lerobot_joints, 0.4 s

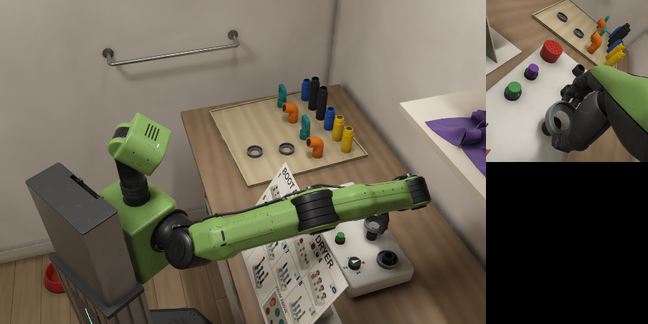R joints -38 135 62 73 86, 525 -431 121, -3 -5 -100, 45 89 -5, 51, tips 15 14 124, 24 80 125, 6 80 126, -10 43 56. Torso joints 487. Base. Camera -396 -806 1187, 54 52 -67, 68 -73 -2
{"j1.pos": -38.2, "j2.pos": 135.0, "j3.pos": 62.4, "j4.pos": 72.6, "j5.pos": 85.8, "grip.pos": 54, "thumb_x.pos": 14.6, "thumb_y.pos": 13.5, "thumb_z.pos": 124.2, "index_x.pos": 24.3, "index_y.pos": 79.6, "index_z.pos": 125.0, "middle_x.pos": 5.9, "middle_y.pos": 80.3, "middle_z.pos": 125.5, "ring_x.pos": -9.8, "ring_y.pos": 42.9, "ring_z.pos": 55.9, "t1.pos": 487.4, "forward.pos": 0.0, "left.pos": 0.0, "turn_left.pos": 0.0}

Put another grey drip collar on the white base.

{"j1.pos": -39.5, "j2.pos": 134.9, "j3.pos": 62.2, "j4.pos": 73.1, "j5.pos": 84.0, "grip.pos": 38, "thumb_x.pos": 15.8, "thumb_y.pos": 28.6, "thumb_z.pos": 122.2, "index_x.pos": 23.6, "index_y.pos": 72.1, "index_z.pos": 124.2, "middle_x.pos": 5.7, "middle_y.pos": 72.5, "middle_z.pos": 124.2, "ring_x.pos": -9.8, "ring_y.pos": 42.5, "ring_z.pos": 56.2, "t1.pos": 487.4, "forward.pos": 0.0, "left.pos": 0.0, "turn_left.pos": 0.0}
